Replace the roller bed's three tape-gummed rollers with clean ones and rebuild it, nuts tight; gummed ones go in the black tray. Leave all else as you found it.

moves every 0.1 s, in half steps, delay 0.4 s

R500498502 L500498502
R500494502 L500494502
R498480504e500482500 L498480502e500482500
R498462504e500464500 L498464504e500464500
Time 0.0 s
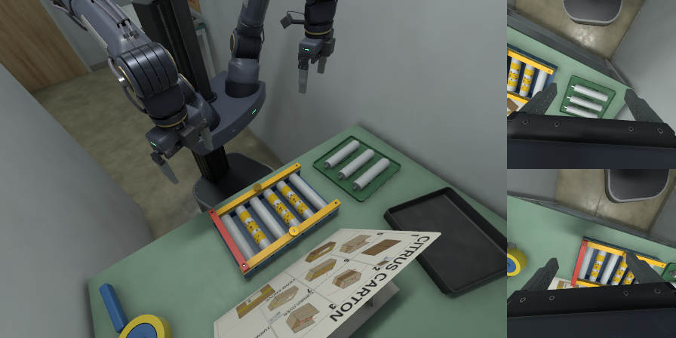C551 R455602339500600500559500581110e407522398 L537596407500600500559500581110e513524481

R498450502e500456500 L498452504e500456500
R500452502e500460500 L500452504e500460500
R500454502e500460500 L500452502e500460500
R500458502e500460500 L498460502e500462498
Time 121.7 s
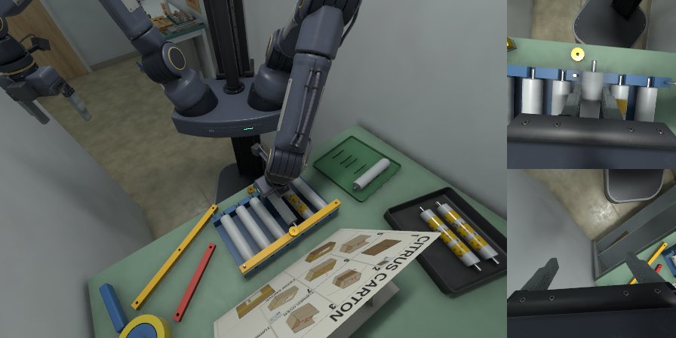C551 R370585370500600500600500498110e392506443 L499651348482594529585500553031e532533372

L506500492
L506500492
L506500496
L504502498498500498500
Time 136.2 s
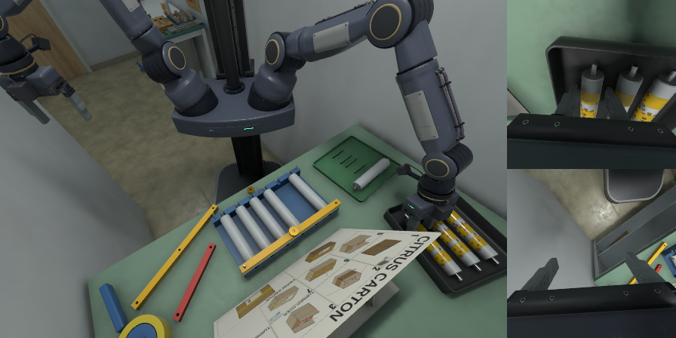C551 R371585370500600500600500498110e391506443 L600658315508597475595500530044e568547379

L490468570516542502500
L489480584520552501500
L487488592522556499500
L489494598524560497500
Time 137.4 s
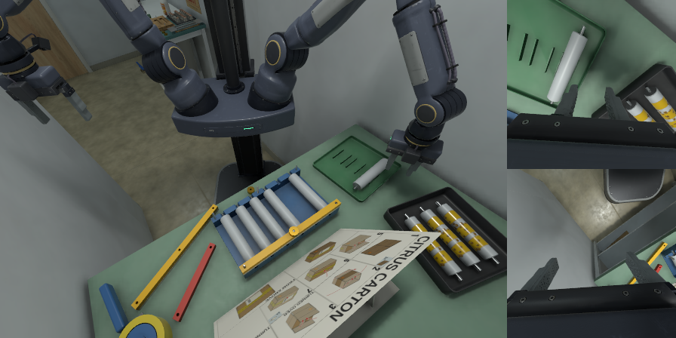C551 R371585370500600500600500498110e391506443 L595643357505600506582500443044e568526400

hold
hold
hold
L500518502
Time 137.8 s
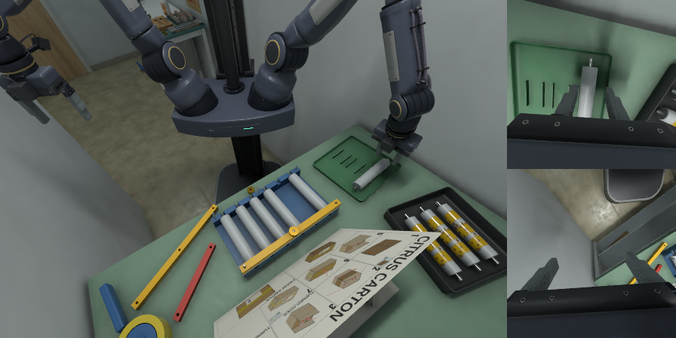C551 R371585370500600500600500498110e391506443 L594646370515598512563500422044e566524401

L500538502
L500544500500500498500
L500540500
L498532502
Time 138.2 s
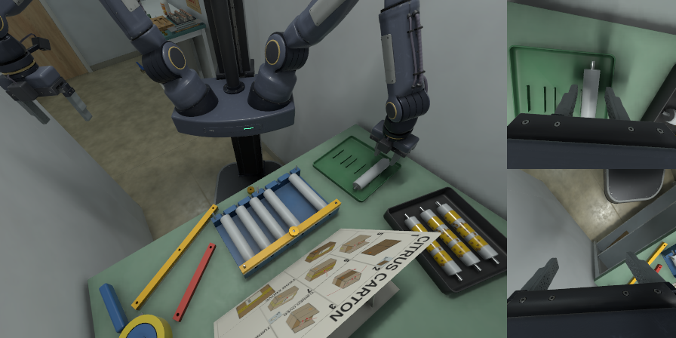C551 R371585370500600500600500498110e391506443 L594648371516598512560500420044e566524401

L500522502
L500512502
hold
L498498502
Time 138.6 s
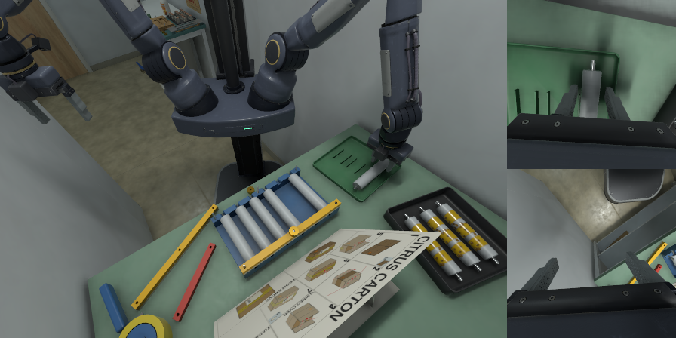C551 R371585370500600500600500498110e391506443 L594657371517598513560500420044e568530395

hold
hold
hold
L500498502500500500460
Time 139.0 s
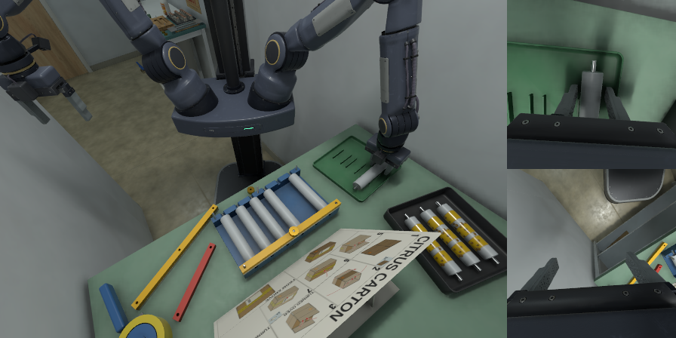C551 R371585370500600500600500498110e391506443 L594661371517598513560500420044e569532393

L500498502500500500460
L500498500498500500460
L500500500498500500466
L500500502500500500500
hold
L500488502
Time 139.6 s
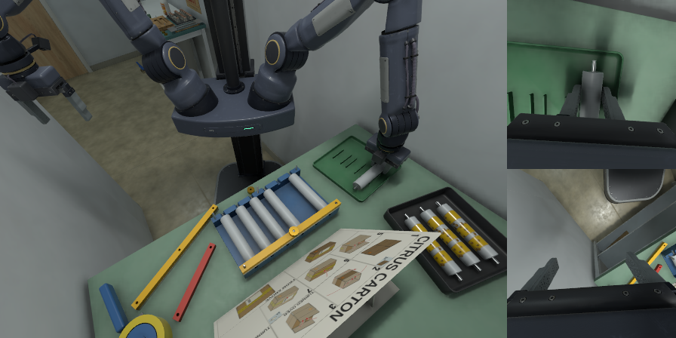C551 R371585370500600500600500498110e391506443 L594661371517598513560500420031e569532393

L500470502
L498452500
L498444500
L496442502500498500500
L488440500500494500500
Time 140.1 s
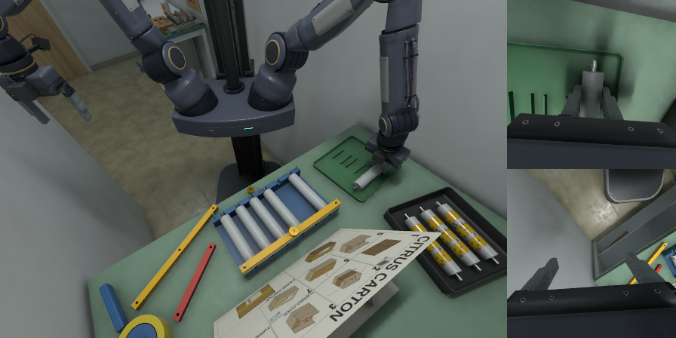C551 R371585370500600500600500498110e391506443 L594660371517598513560500420031e568532393

L476440497500488500500
L462444495502480500500
L448450494502474500500
L434460492502468498500
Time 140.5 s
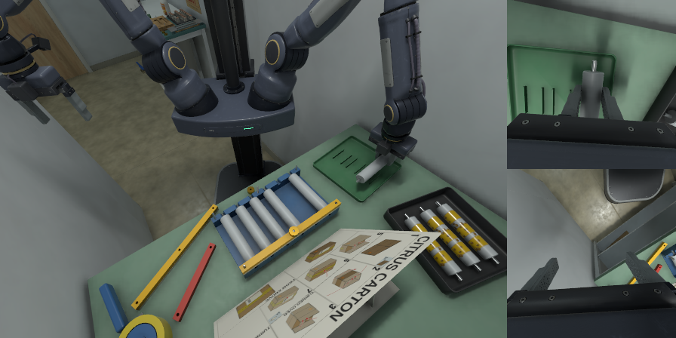C551 R371585370500600500600500498110e391506443 L594650371517598512560499420031e566524400

L422468490502460498500
L416474489502456500500
L410482489502454500500
L402488489502452500500
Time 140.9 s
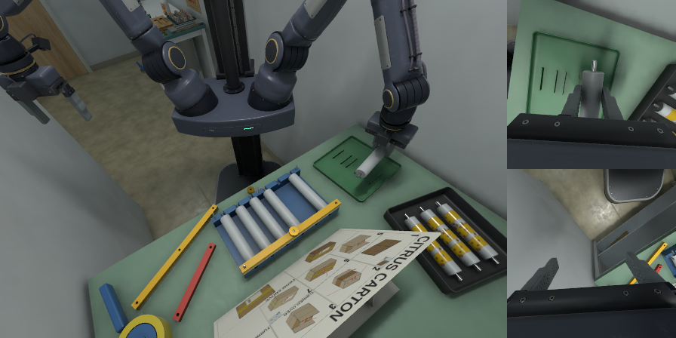C551 R371585370500600500600500498110e391506443 L588638370516598515569500428031e560518406

L400492487504450500500
L395496485504446500500
L397498485502448500500
L397500485502450502500
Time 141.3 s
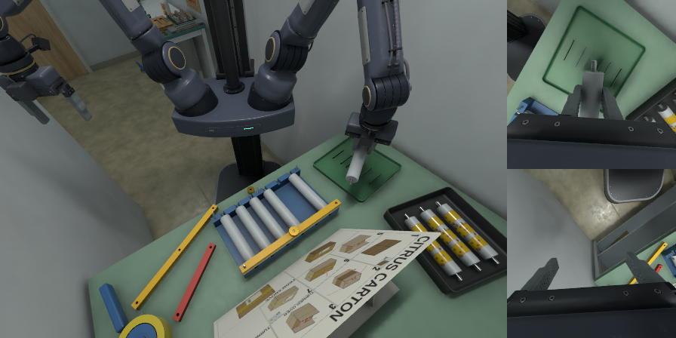C551 R371585370500600500600500498110e391506443 L567631367511597521590499456031e554515405

L399500485502450502500
L405502485504452502500
L407504485502454502500
L413506485502456502500
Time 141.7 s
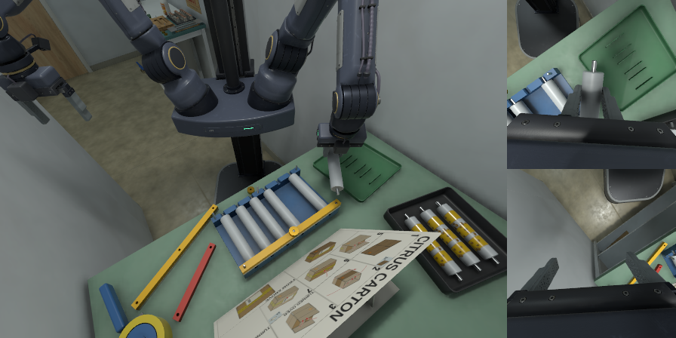C551 R371585370500600500600500498110e391506443 L545630363503596527600499494031e548515400

L424514488502460502500
L436526490502466502500
L460536493500478502500
L482546497502490504500
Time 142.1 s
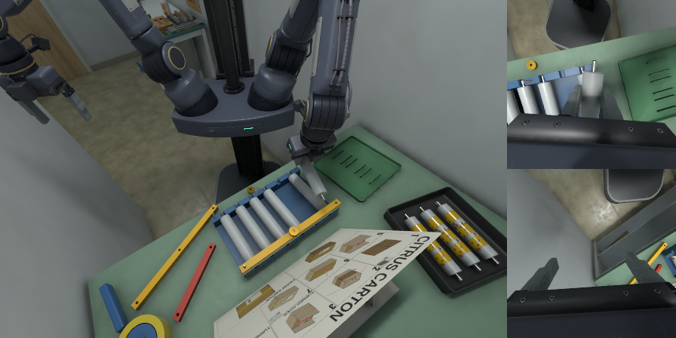C551 R371585370500600500600500498110e391506443 L523631360492596528595499530031e541516394

L498546500504498504500
L504540500
L502528500502502502500
L502512502
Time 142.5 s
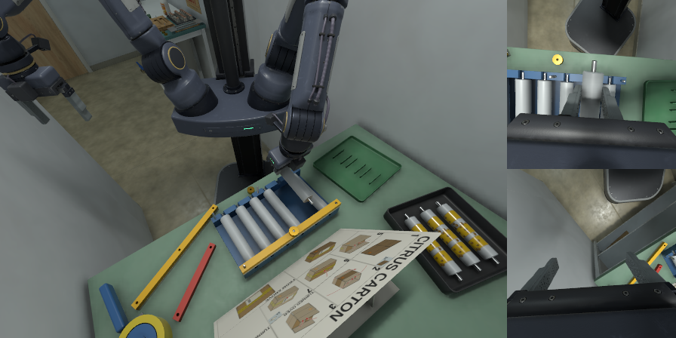C551 R370585370500600500600500498110e391506443 L509637357484595527585499553031e535519387

L502502502500500500500
hold
hold
L500500502
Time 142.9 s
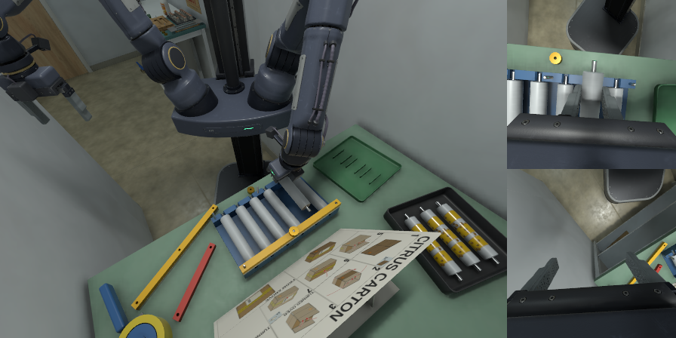C551 R371585370500600500600500498110e391506443 L509645357482594529584500553031e535525380

L502504500
L502508500498500500500
L502510498
L502510500
L504510500
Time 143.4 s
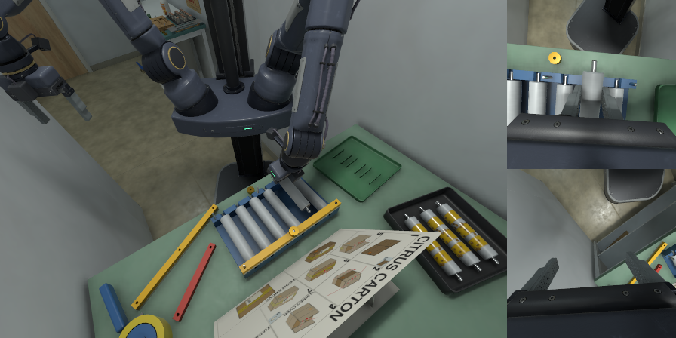C551 R370585370500600500600500498110e391506443 L509646357482594530585500553031e535525379

L504508498
L504508498
L502508498
L504508496
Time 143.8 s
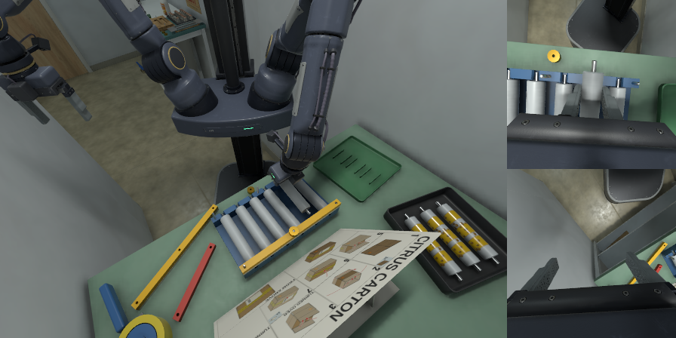C551 R370585370500600500600500498110e392506443 L509648356482594529585500553031e535527378

L506506494
L506502494
L506500494
L506500492
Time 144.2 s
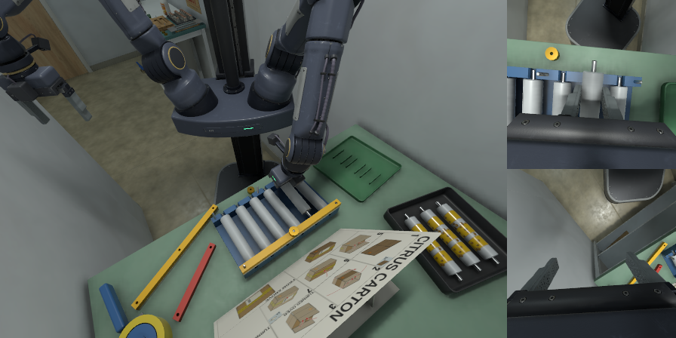C551 R371585370500600500600500498110e391506443 L510651356482594529585500553031e535529376

L508500490
L508500492
L506500494
L506500494498500498500
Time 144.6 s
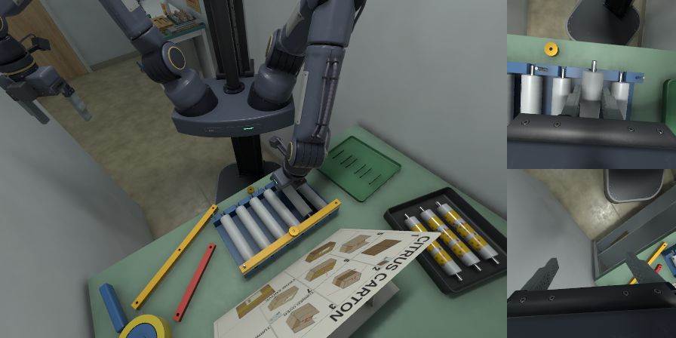C551 R371585370500600500600500498110e391506443 L510652354482594529585500553031e536530375

L504500496
L502502498496500498500
L502506502492500496500
L500508502490500494500
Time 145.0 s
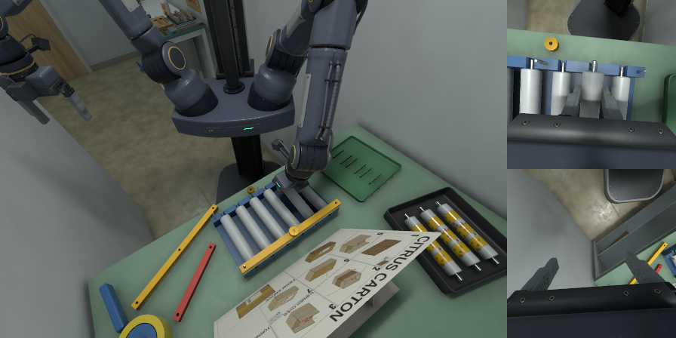C551 R371585370500600500600500498110e391506443 L512652352482594529585500553031e536531375

L500510500490500494500
L500510500490500494500
L500508502492500494500
L500510502492500494500
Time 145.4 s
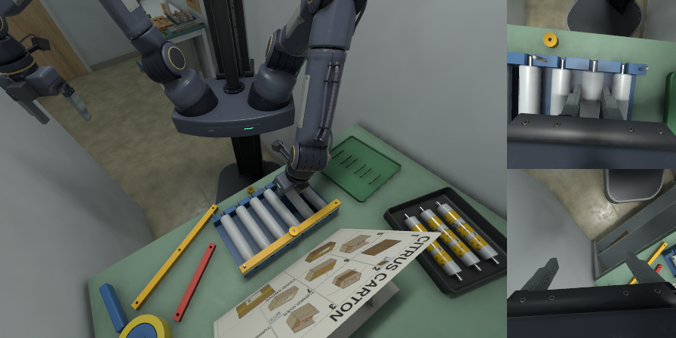C551 R371585370500600500600500498110e392506443 L512653351483595526585500553031e536531375

L502510502492500496500
L502504502
hold
hold
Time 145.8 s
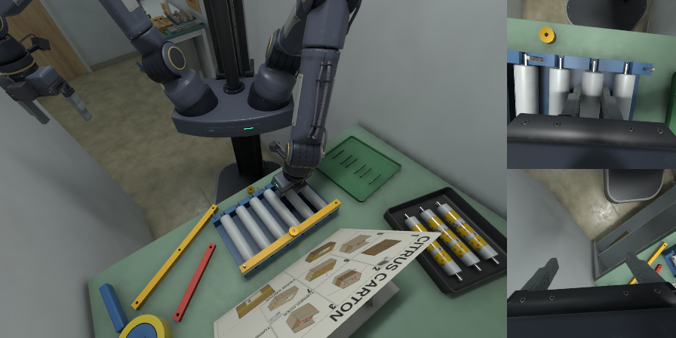C551 R371585370500600500600500498110e392506443 L512656351487597520584500554031e533530375

L500498502500500500510
L500498502500500500507
hold
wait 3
L502496502
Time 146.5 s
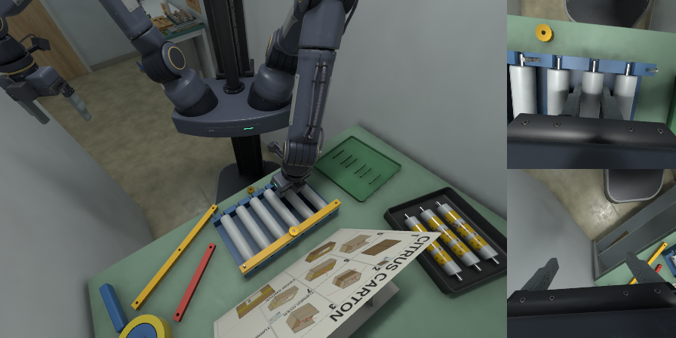C551 R370585370500600500600500498110e391506443 L512657351489598517584500554031e531530374

L502480502e506488512
L500460502e509478524
L500450502e507470532
L500444500e505468534
